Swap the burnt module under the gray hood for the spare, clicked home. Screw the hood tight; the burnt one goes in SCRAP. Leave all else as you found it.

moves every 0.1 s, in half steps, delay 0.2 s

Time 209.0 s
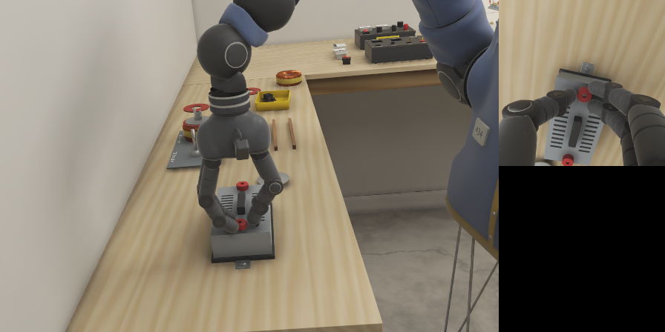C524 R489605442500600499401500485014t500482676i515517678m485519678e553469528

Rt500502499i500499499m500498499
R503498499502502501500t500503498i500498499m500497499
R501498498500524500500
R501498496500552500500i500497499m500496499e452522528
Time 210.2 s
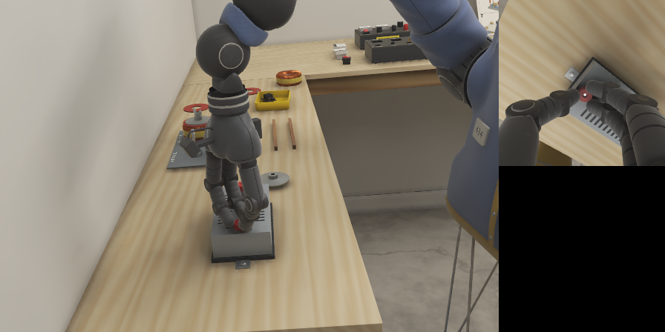C524 R488605440499600499454501589008t500486675i515515677m485518677e536478539

R503502499500610500500m500498500e458538511
R504502499500610500500
R504502499501606498500
R504504499501604498500e462536506
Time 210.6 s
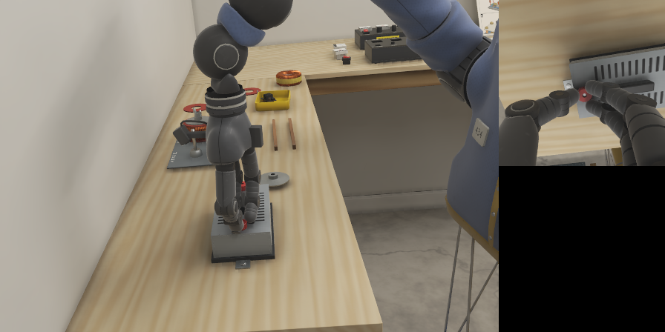C524 R488605441499600499522501597008t500485676i515514677m485517677e527485543

R505504498503602499500
R507502498503594499500e474530501
R505504498501592498500e480522502
R504504499500596500500
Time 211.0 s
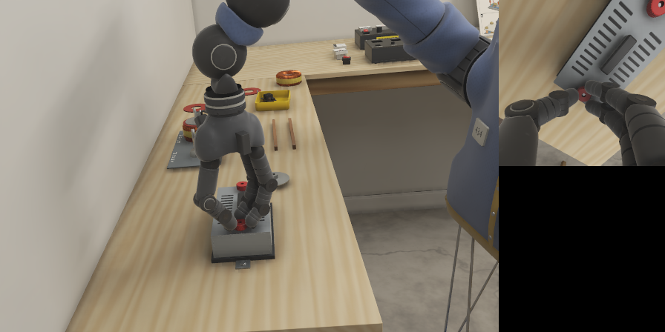C524 R487604441499600499588501548008t500484676i515513677m485516677e520492545

R506502500500602500500
R506504500501604498500e470536506
R507504498501602498500
R509502499502600501500
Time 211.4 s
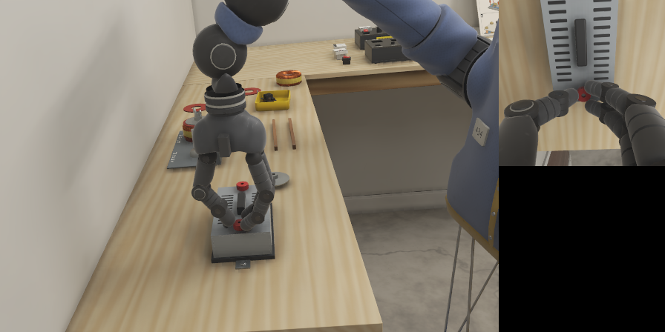C524 R487604442499600499598501479008t500484676i515513677m485516677e516497547

R509504499500602500500e471536503
R508504496501602498500e475532504
R510504497501600498500
R510504497501594498500e487518500
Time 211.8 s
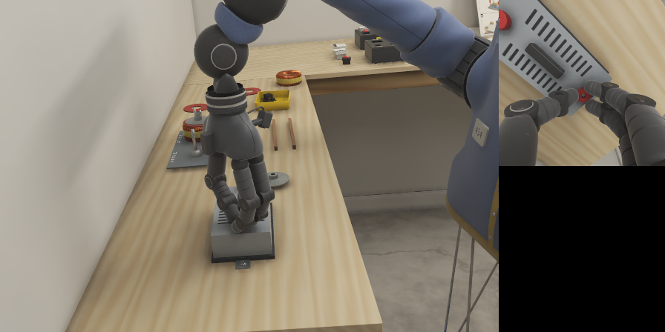C524 R487604442499600499565500424008t500484676i515513677m485516677e511503549

R508504496500584500500e512484496
R508502496500562500500t500505499i500502501e524468493
R506500496500532500500
R503502497t500505498i500501500m500496498
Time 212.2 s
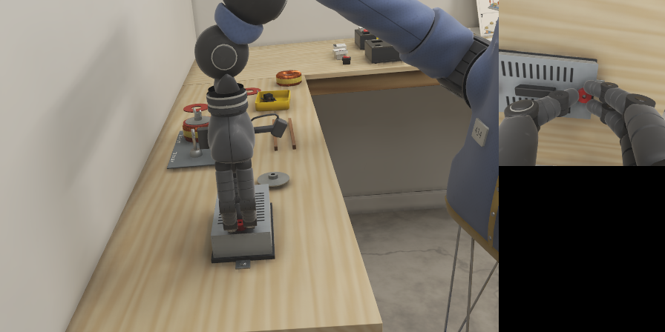C524 R488605442499600499497499400008t500484676i515512677m485518678e510505549

Rt500505498i500498499
Rt500506498m500495499
Rt500503499i500499499m500497499e503498497
Rt500500501i500501500m500499500e508490494
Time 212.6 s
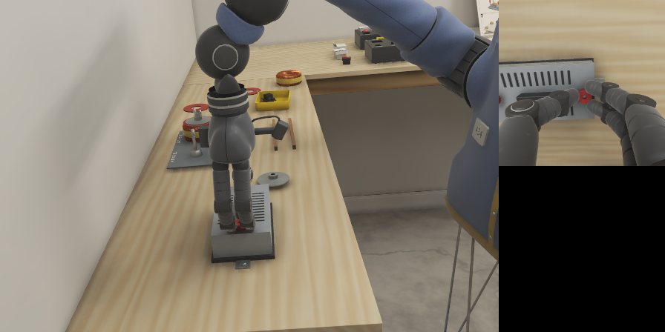C524 R488605442500600499489499401008t500485676i515513677m485518677e512502549

Rt500498500i500502500m500501500
R503500497t500497500i500503501m500503500
R503500497500500500500t500496500i500505501m500504500
Rt500494500i500507500m500505500
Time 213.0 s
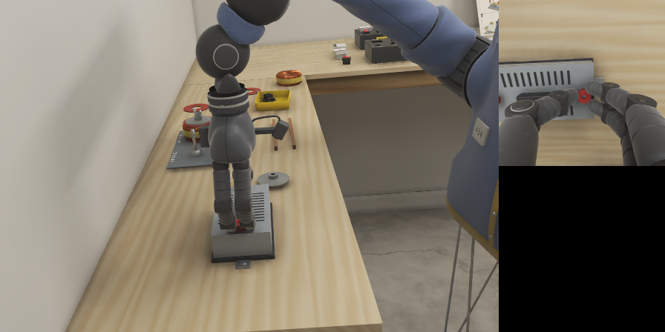C524 R489605442500600499489499401010t500484676i515514677m485519678e513500549

Rt500494500i500506500m500503500
R503498499t500496500m500500501
R503496499500494500500m500499500e510490495
R501494498500484500500m500499500e520478492
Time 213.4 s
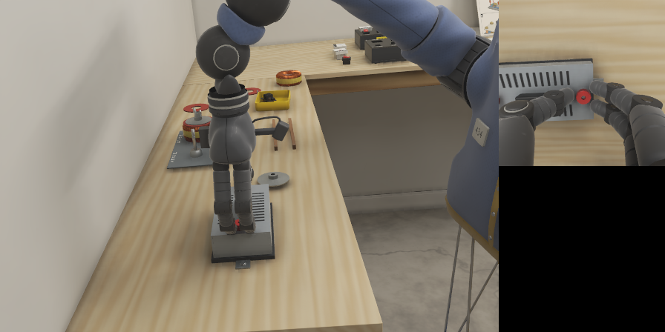C524 R489605442500600499489499401022t500478676i515520677m485523678e513500549

R501492498500474500500
R501498498500466500500
R501504498500462500500t500504500i500496500m500495500
R503504499500466500500
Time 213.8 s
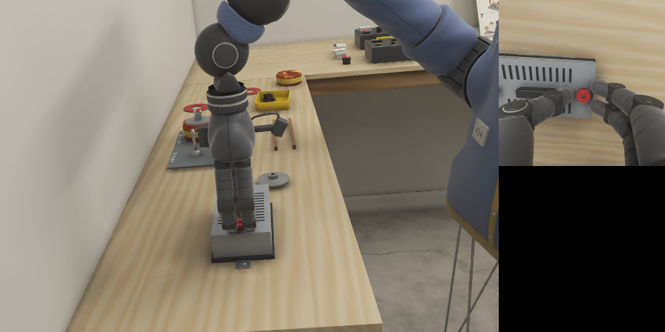C524 R488604442500600499502499400024t500476676i515522678m485523678e516496548

R503502499499476502500t500504500m500495500
Rt500504500i500496500m500495500
Rt500504500i500496500m500501500
Rt500499501m500501500
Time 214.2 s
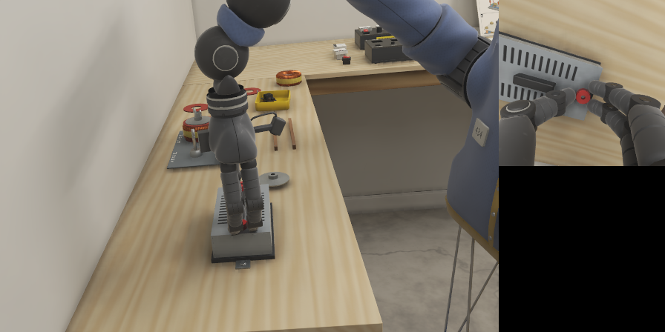C524 R488605442499600499523499403016t500480676i515518678m485518678e517495547

Rt500499500i500496501
R503502497i500496501
R503506497i500495500
R503508499i500494500
